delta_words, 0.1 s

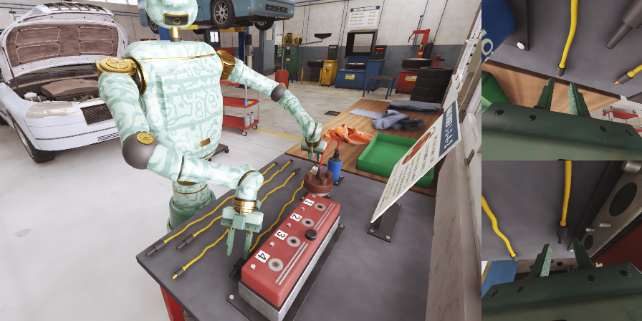R -21 532 453, -16 86 -48, 95 0 -30, 39. L 366 533 1033, 29 87 40, -83 1 56, 27. Base. Camera 588, -1 46 89, 100 2 0

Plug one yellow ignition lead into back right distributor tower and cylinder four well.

R right 5 down 19 near 2 ccw 3 L right 4 down 19 near 3 tipaway 0 B500500500
